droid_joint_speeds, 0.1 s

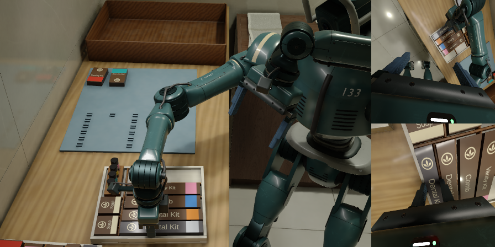R joints 81 26 -75 59 -104 102 84, 580 -220 44, -9 -7 -99, -79 -61 12, 33. L joints 143 10 -107 83 -46 76 -122, 419 -47 349, 24 -21 -95, -18 -97 17, 110. Torso joints 374. Base. Camera 1110 297 956, -62 -48 -62, -61 80 0

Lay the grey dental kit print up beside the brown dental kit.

[0.00, 0.01, 0.00, 0.02, 0.00, 0.00, 0.01, 0.72, 0.00, -0.01, 0.00, 0.00, 0.00, 0.00, 0.00, 0.00, 0.000, 0.000, 0.000, 0.00]
